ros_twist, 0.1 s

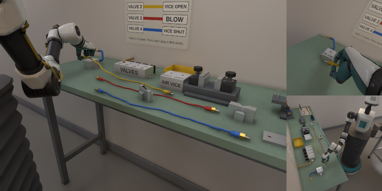R 653 -278 932, 38 14 -91, 75 -62 22, 2, tips 17 34 106, 18 57 108, 6 45 63, -10 42 56, -22 42 51. Base. Camera -417 -397 1181, 90 -17 -41, -18 -98 0

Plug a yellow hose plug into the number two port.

twist: {linear: {x: -0.025, y: -0.217, z: 0.085}, angular: {x: -1.00, y: -0.01, z: 0.44}}
gripper: {position: 0.000}
thumb: {thumb_x: 0.000, thumb_y: 0.000, thumb_z: 0.000}
index: {index_x: 0.000, index_y: 0.000, index_z: 0.000}
middle: {middle_x: 0.000, middle_y: 0.000, middle_z: 0.000}
ring: {ring_x: 0.000, ring_y: 0.000, ring_z: 0.000}
little: {little_x: 0.000, little_y: 0.000, little_z: 0.000}
cmd_vel: {linear: {x: 0.000, y: 0.000}, angular: {z: 0.00}}
